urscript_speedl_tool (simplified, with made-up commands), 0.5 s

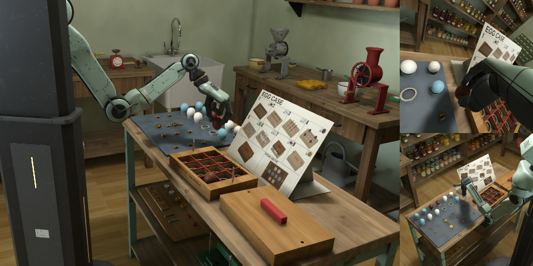R 92 539 1526, 0 100 0, 95 0 -30, 30, tips 19 32 148, 31 81 150, 8 81 150, -14 51 67. Base. Camera 674, 1 37 93, 100 -4 0

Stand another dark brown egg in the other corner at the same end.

speedl(in_tool([-0.198, 0.113, -0.002, -0.01, 0.00, -0.03]), a=5)
rq_move(221)
set_thumb([0.000, 0.000, 0.000])
set_index([0.000, 0.000, 0.000])
set_middle([0.000, 0.000, 0.000])
set_ring([0.000, 0.000, 0.000])
set_base([0.000, 0.000, 0.000])
